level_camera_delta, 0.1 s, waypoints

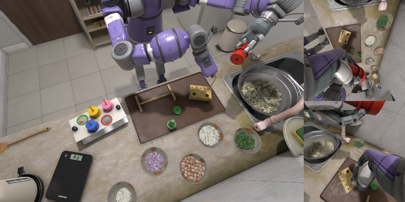R 259 623 461, 18 92 34, 47 23 -85, 0, tips 18 37 106, 19 53 108, 6 46 63, -10 43 56. L 329 457 415, -68 6 -73, 8 -98 -16, 32, tips 17 -23 124, 24 -69 125, 6 -69 125, -10 -43 56. Base. Camera 855, -2 90 44, 100 2 0

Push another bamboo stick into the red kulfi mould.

R474478491524511493500t501506498i501494497m500499501r500500500 L500500500501500501485t503460484i497519494m499520491r500501500 B500500500
